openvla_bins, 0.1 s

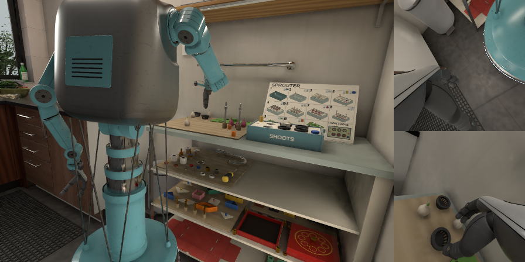R 60 -167 1371, -4 97 23, 4 -23 97, 61, tips 15 9 125, 23 84 126, 7 85 125. L -619 312 1020, -37 90 -26, -24 -36 -90, 96, tips 15 12 123, 21 -106 124, 4 -106 125. Base. Camera 1007, 4 -97 -23

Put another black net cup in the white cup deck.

128 128 128 128 128 128 162 128 128 128 128 128 128 128 128 128 128 128 128 128 128 128 255 128 128 128 128 128 128 128 128 128 128 128 128
